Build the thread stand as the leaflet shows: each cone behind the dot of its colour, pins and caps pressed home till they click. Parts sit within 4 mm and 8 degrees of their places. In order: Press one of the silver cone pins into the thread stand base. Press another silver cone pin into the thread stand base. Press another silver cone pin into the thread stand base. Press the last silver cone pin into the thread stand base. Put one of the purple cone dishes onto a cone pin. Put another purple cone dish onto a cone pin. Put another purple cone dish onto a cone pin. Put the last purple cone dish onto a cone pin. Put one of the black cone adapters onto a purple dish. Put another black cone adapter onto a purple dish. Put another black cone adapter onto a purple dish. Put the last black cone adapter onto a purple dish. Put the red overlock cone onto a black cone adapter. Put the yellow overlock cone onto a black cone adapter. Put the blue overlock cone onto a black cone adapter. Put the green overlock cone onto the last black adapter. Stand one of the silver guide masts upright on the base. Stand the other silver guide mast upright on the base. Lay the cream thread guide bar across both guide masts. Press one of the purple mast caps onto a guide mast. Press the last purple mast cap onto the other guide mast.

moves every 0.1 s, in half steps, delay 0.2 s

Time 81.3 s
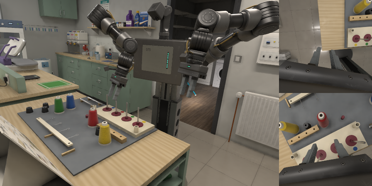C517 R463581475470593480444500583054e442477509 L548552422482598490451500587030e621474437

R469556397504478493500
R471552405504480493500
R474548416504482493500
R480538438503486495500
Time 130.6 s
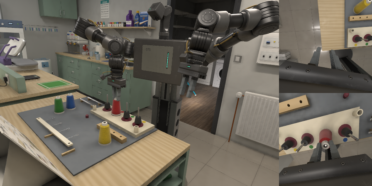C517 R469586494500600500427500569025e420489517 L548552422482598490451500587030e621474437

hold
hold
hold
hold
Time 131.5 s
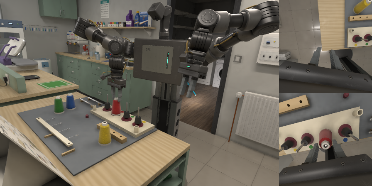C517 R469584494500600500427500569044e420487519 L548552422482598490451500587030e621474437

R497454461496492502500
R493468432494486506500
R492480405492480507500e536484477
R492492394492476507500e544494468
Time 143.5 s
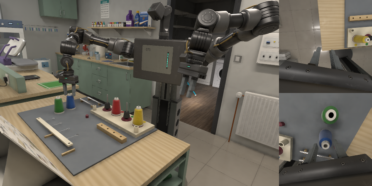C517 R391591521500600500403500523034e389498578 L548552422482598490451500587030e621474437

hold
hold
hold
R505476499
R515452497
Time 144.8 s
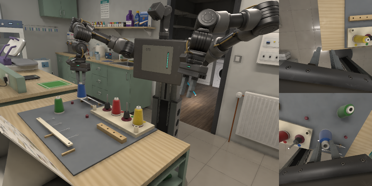C517 R416568517499600500403499523025e395482572 L548552422482598490451500587030e621474437

R603456481e536452449
R603462481e541454445
R600470479e543458441
R593478482e543466441
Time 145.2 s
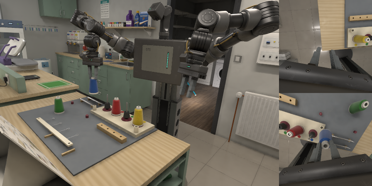C517 R437559513499600500403499523025e403472561 L548552422482598490451500587030e621474437

R570490487e533478454
R543502493
R524510495
R513512498
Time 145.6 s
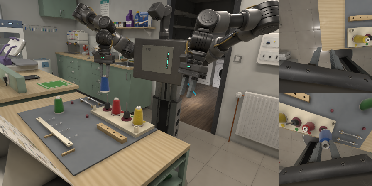C517 R451556510499600500403499523025e409466552 L548552422482598490451500587030e621474437

hold
R503502499
hold
hold
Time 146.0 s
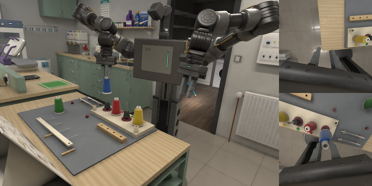C517 R453558510500600500403500523025e410467550 L548552422482598490451500587030e621474437

hold
R499506502
R499514502
R499524502
R500532500
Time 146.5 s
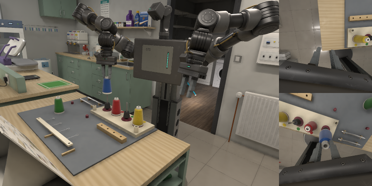C517 R453559510500600500403500523025e410468549 L548552422482598490451500587030e621474437

R500550500
R500566500
R500576500
R500576500e491550463
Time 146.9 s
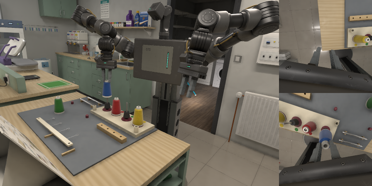C517 R453567510500600500403500523025e408475544 L548552422482598490451500587030e621474437

R500566500
R500554500
R501536503
R499522502
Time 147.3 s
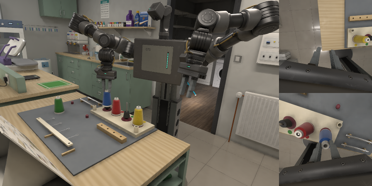C517 R453582510500600500403500523025e406485537 L548552422482598490451500587030e621474437

R500510500
hold
hold
R500502500
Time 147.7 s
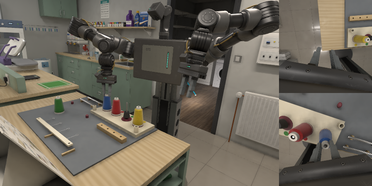C517 R453586510500600500403500523025e406487536 L548552422482598490451500587030e621474437

hold
R500502500500500500519
hold
hold
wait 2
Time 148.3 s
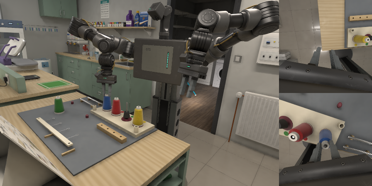C517 R453586510500600500403500523036e406487536 L548552422482598490451500587030e621474437

hold
R500484500
R500456500
R493440500500500500506
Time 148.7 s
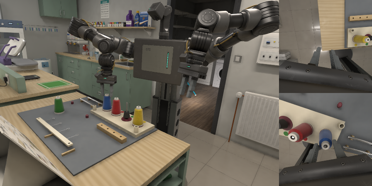C517 R453585510500600500403500523044e406487536 L548552422482598490451500587030e621474437

R479444500
R453458498e484474556
R418470495e472490569
R394484492e465506574
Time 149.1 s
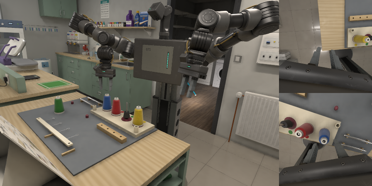C517 R448574510500600500403500523050e405479544 L548552422482598490451500587030e621474437

R384494494
R381502494
R382504493
R383508491
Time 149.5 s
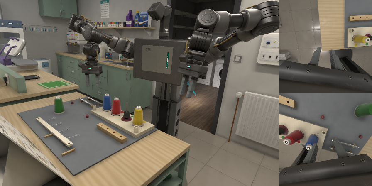C517 R426572508501600500403501523050e398482559 L548552422482598490451500587030e621474437

R385512492e486518524
R382516493e491514516
R382516493
R389516492
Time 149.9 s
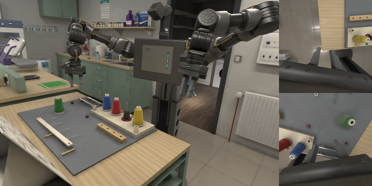C517 R402574507501600500403501523050e395486564 L548552422482598490451500587030e621474437

R403516493
R428512493
R454508497
R477504496
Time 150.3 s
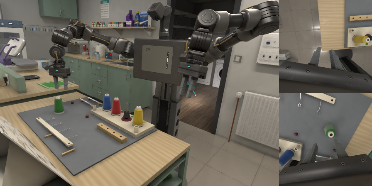C517 R382577505501600500403501523050e394490563 L548552422482598490451500587030e621474437

hold
hold
R500500500
hold
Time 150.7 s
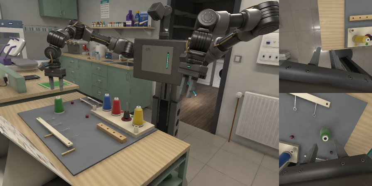C517 R379578505500600500403500523050e394490562 L548552422482598490451500587030e621474437

R500504500
R502526501
R502548501
R500558500
R500552500e489538499
